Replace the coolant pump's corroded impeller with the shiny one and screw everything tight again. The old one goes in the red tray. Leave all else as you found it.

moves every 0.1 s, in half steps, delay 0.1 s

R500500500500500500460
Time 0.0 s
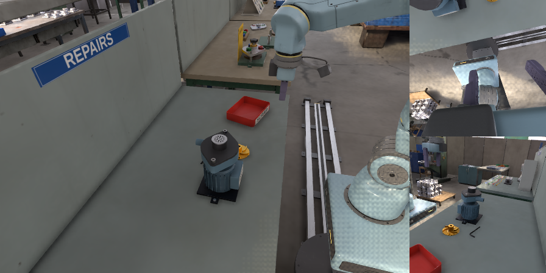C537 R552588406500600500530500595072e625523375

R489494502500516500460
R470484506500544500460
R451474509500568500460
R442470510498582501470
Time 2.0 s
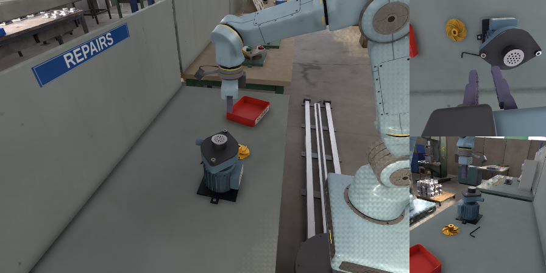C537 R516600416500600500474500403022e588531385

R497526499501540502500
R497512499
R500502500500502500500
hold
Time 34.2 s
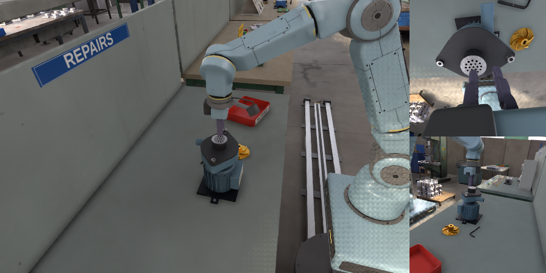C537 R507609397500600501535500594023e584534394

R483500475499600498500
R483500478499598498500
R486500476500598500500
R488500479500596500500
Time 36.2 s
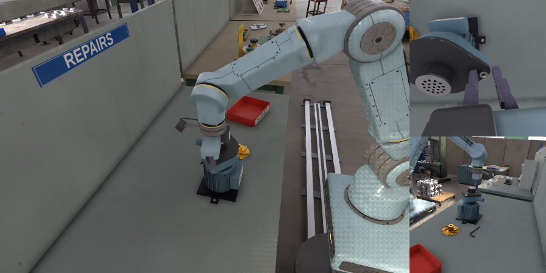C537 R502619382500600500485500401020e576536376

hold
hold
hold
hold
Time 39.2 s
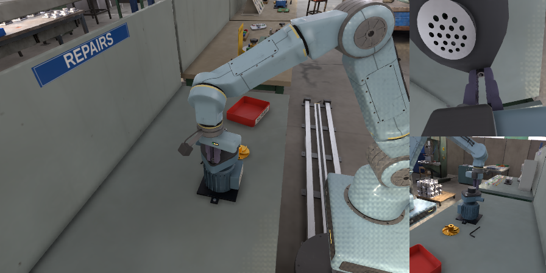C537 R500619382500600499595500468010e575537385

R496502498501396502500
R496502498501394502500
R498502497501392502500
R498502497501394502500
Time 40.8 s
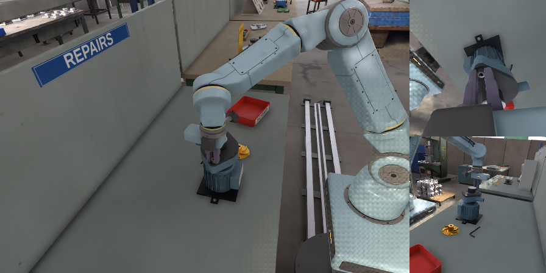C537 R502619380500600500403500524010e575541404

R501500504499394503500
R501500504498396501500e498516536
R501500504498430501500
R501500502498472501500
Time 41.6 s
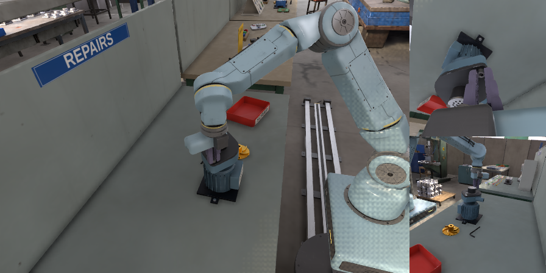C537 R503619381500600500411500454014e574544411

R503500501500504500500
R503500501500536500500
R506500501500576500500
R505500497499598498500
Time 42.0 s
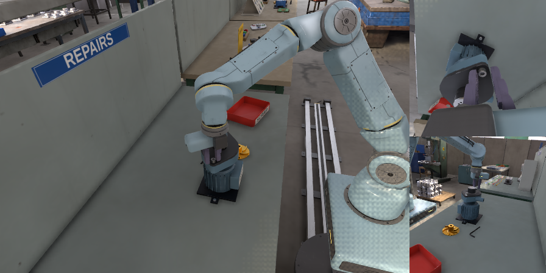C537 R503619381500600500402500482020e576542408

R503500493499604498500
R496500491500604500500e501490473
R496498491502604499500e498494475
R496500493501606497500
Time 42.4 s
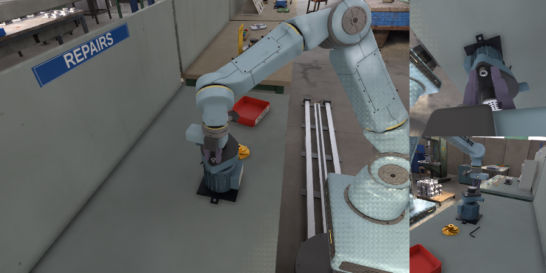C537 R503619379500600500418500557020e576540402

R494500495499604498500
R492500496500604500500
R491500497502606499500
R491500497501608497500
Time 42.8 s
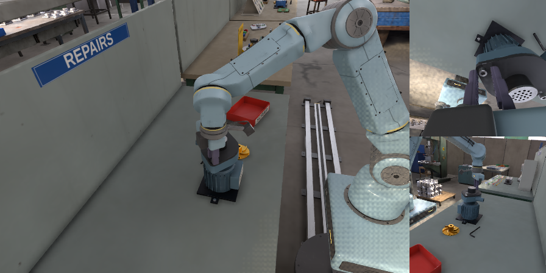C537 R502619378500600500484500599020e575538396

R490500500499608498500
R492500503500608500500
R492500506500610500500e496500483
R492500506499610498500e495500486
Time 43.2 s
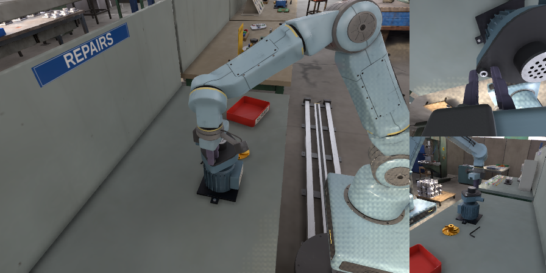C537 R500618379500600500553500585020e575538391

R493500507499610498500e495500482
R496500508502608499500e497498481
R498500508502608499500
R500500510499610498500
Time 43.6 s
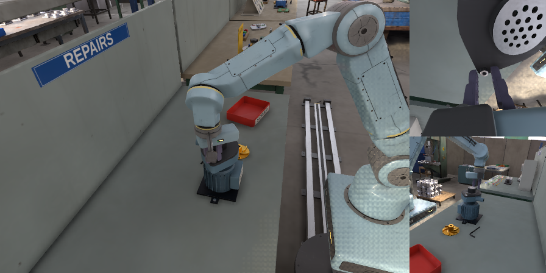C537 R499618381500600501600500508020e574538386

R501500509499610498500
R503500508500608500500
R504500507500608500500
R507498507500610500500
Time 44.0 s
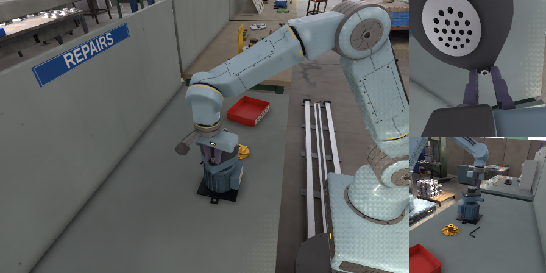C537 R499618382500600500573500431020e574537382

R508500504500610500500
R509500499500606500500e507496486
R508500497500592500487
R505500497500554500500
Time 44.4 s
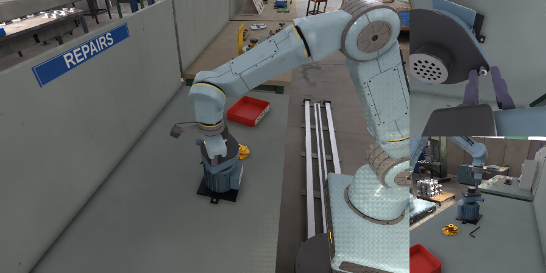C537 R501618383500600500511500401020e575536379

R501500494500510500500
R497500499500454500500
R496500501500412500500
R494500499500394500500
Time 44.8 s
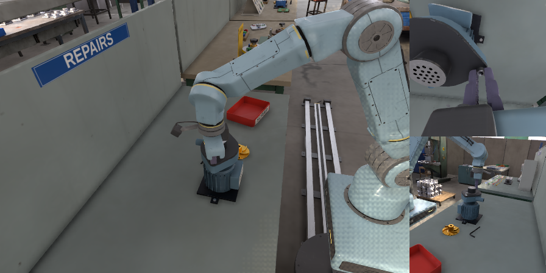C537 R501618382500600500529500404011e576536379

R496500498500392500500
R496500498500394500500
R496500498500394500500
R498500497501396502500
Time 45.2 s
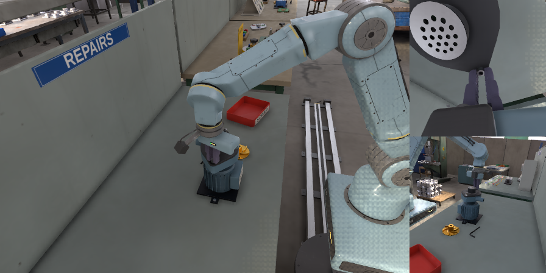C537 R500618381500600500585500447011e575537382

R498500497499394503500
R499500498500392500500
R499500498500394500500e499504527
R501500497501394502500
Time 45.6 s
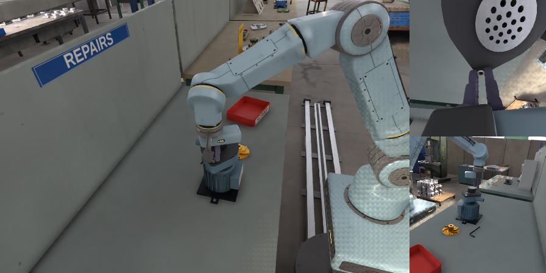C537 R500618380501600500594499534011e575537388

R502500499499394503500
R502500499501392502500
R502500499501394502500
R503500501499394503500
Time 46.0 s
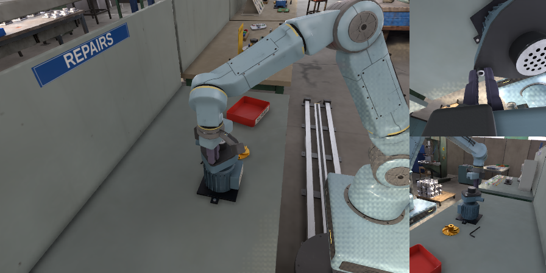C537 R501618379501600500541500591011e575538392

R501500502499392503500
R501500502499392503500e501506530
R502500503499394503500
R502500503499392503500
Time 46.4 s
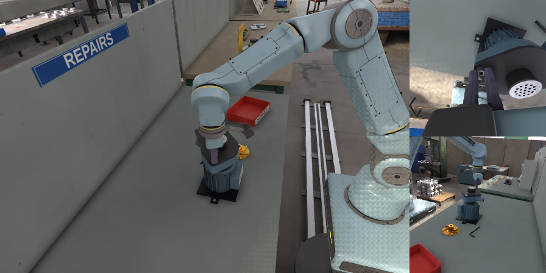C537 R502618380501600500462501593011e575539398

R501500504501392504500
R501500504499396503500
R501500504501396502500
R499500506499392503500e496512534
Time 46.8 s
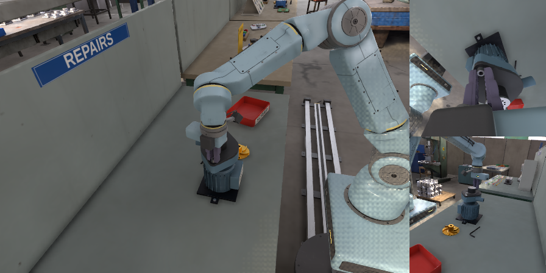C537 R503618380500600500407500536010e575540403

R499500506499392503500
R499500506499394503500
R498500504499398503500
R498500504498426501500
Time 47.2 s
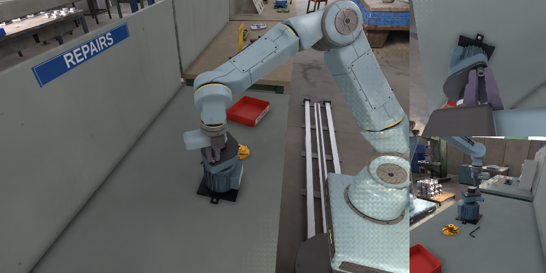C537 R502618381500600500409500458011e575543410

R499500503500468500500
hold
hold
R501500502500500500510
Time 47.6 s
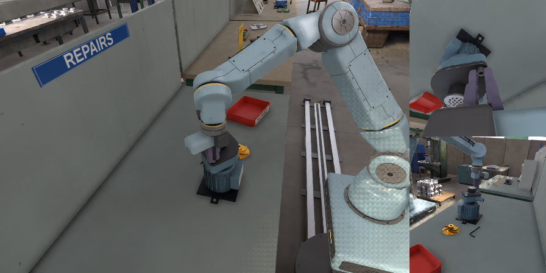C537 R502618382500600500416500445011e574544411

R503500501500508500509
R506500498500544500500e506494491
R508500494500584500500
R505500494499600498500
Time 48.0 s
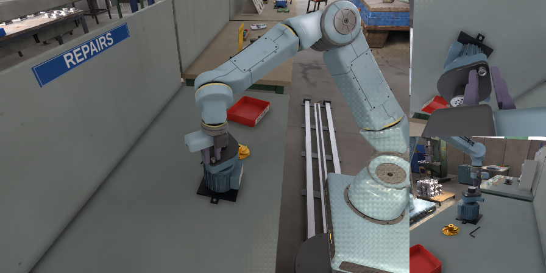C537 R503618381499600500403499475021e576542409

R502500492501604497500
R499500491501604497500
R498500489500604500500e499492474
R494500492500604500500
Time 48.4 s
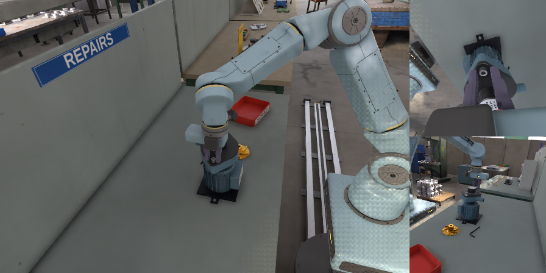C537 R503618379500600500415500552020e576539402

R494500495499602498500
R493500493501604497500
R492500496501606497500
R491500497500610500500
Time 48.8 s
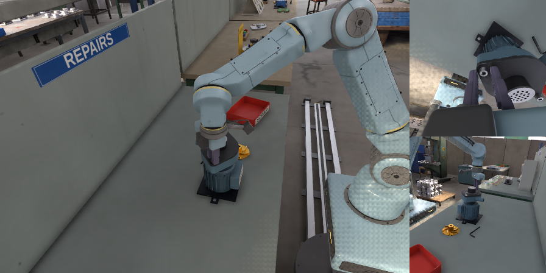C537 R502618378500600500477500597020e575538396

R491500501500610500500
R489500502501608497500e493500483
R491500504501608497500e493502486
R492500506500610500500
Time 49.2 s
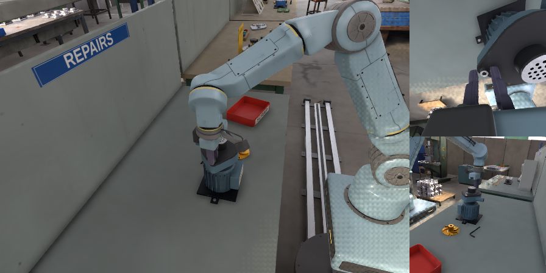C537 R500618379500600500557500582020e574538391

R495500506500608500500
R496500508499610498500
R497502509499608498500
R500500510500610500500
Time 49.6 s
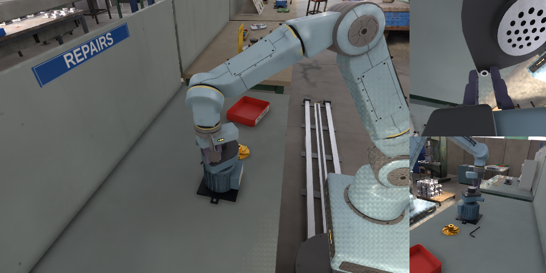C537 R499618380500600500599500513020e574538386

R501500509500608500500
R503500508499608498500
R503500508499610498500e503498486
R507500507500610500500e505496487
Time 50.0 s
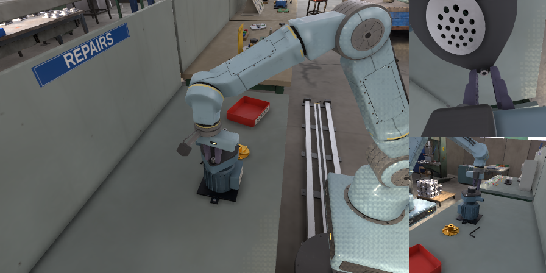C537 R499618382500600499583499444020e574537383

R508500504502608499500e507494481
R509500499500604500500e505496479
R508500497500588500488
R505498497500548500500
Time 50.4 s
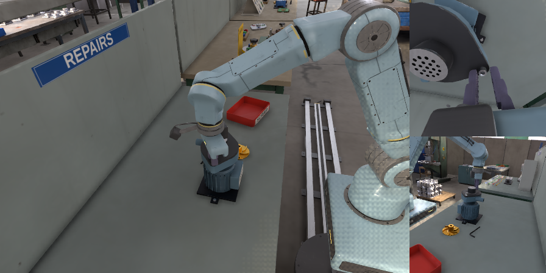C537 R501618383500600500511500401018e576536378

R501500497500496500500
R497500499500442500500
R496500498500408500500
R496500498500394500497
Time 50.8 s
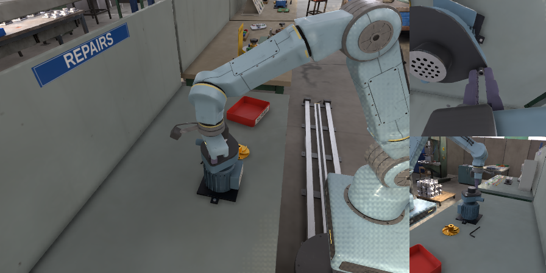C537 R501618382500600500534500406011e576536379

R496500498500394500497
R498500497500392500497
R498500497500394500504
R498500497500394500500
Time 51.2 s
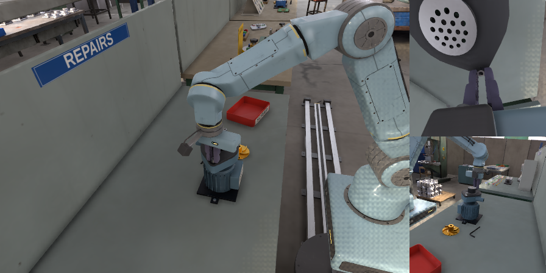C537 R500618381500600500595500469011e575537383

R499500496501394502500e498502526
R499500496499394503500
R501500497498394501500
R501500497501396502500
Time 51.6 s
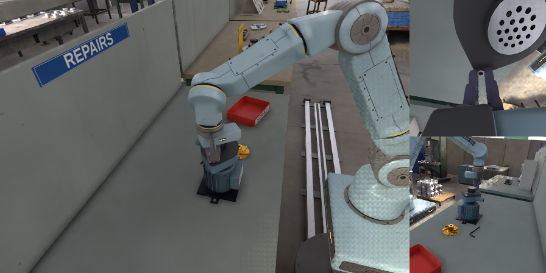C537 R500618380500600500592500539011e575537388

R501500497501396502500
R502500499501394502500
R502500499499394503500
R503500501499394503500
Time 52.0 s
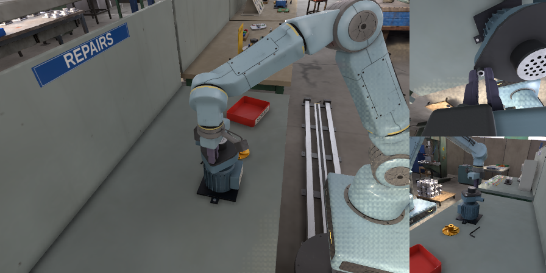C537 R501618379500600500527500596011e575538393

R503500501501394502500
R503500501501394502500e500506529
R501500502499394503500
R502500503499394503500
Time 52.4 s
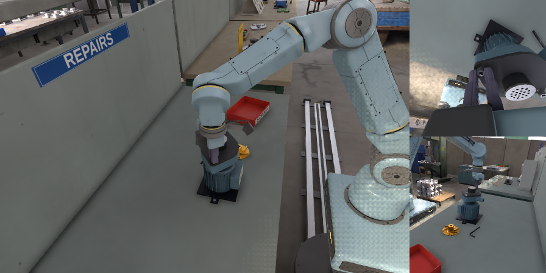C537 R502618380501600500448500586010e575539399

R502500503499394503500
R501500504499394503500
R501500504499394503500
R501500504499394503500
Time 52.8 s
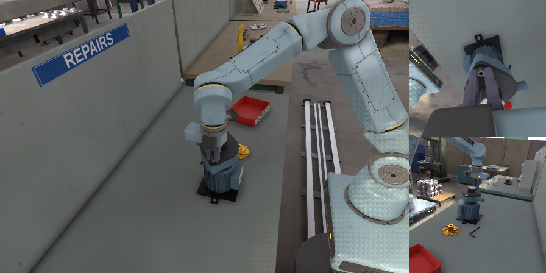C537 R503618381500600500403500522010e576540404

R499500506501392502500e495516535
R498500504500396500500
R498500504498400501500
R499500503498436501500
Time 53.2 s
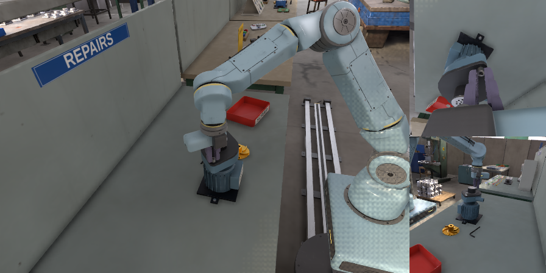C537 R502618381500600500412500453011e575543410

R500500500500478500500
R500500500500496500500
hold
R500500500500500500510
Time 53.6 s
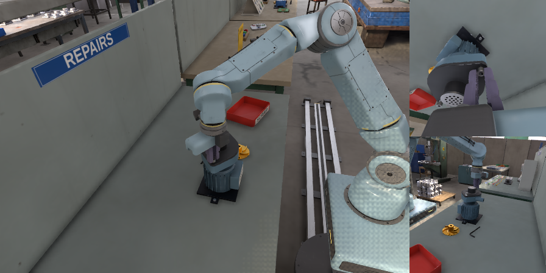C537 R502618382500600500422500437011e574544412

R501498502500500500509
R503498501500504500500
R504500499500540500500
R508500497499582498500
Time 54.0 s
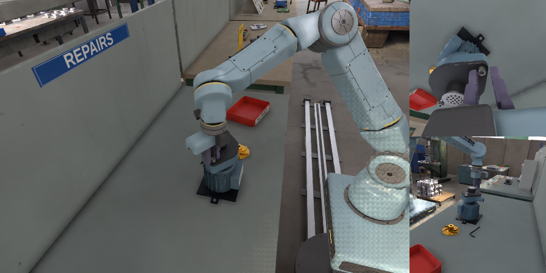C537 R503618382500600500419500441020e574544412

R507500496499600498500
R503500493500602500500
R500500490502602499500e502490474
R498500489501604497500
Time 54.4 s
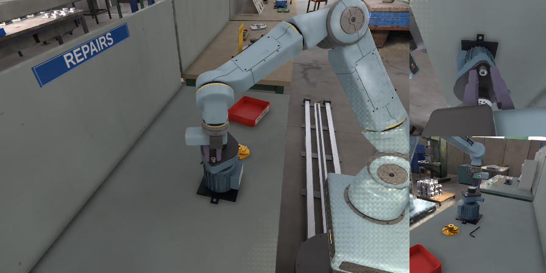C537 R504618380500600500402500522020e576540405

R496502493499604498500
R496500493500604500500
R494498495500604500500
R491500494499604498500
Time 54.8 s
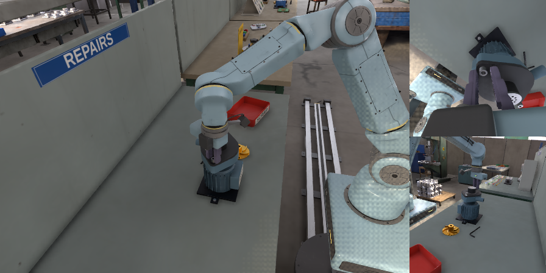C537 R503618379499600500447500585020e576538398

R491502497501604497500
R492500498501604497500
R493500500500608500500e495500482
R492500503500608500500
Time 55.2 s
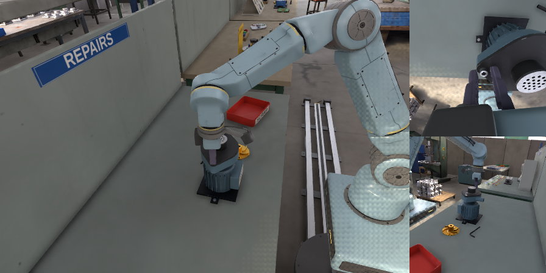C537 R501618378500600500525500597020e575538393

R491500504501608497500
R492500506501608497500
R493500507500610500500
R496500508500608500500
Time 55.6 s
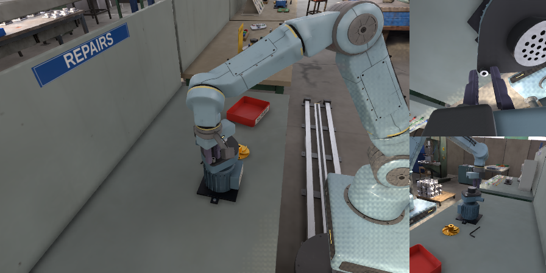C537 R499618379500600500583500556020e574538389

R498500508499608498500
R500500510499610498500
R501500509500608500500e501498487
R503500508500608500500
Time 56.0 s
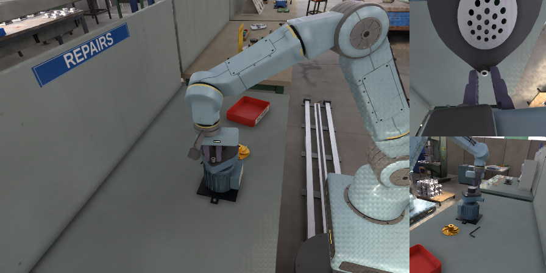C537 R499618381500600500594500467020e574537384

R506500508500608500500
R506500505500608500500
R508500502499608498500
R509500499499594498488
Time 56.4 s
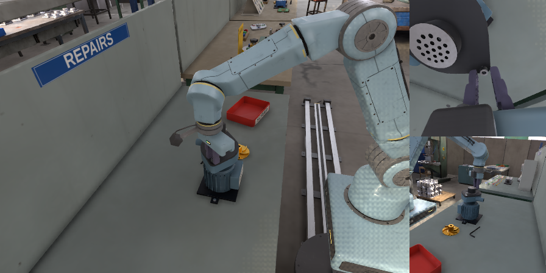C537 R500618383500600500540500408020e575537379

R505500497500554500500
R501500497500508500500
R497500499500454500500
R496500498501412502500
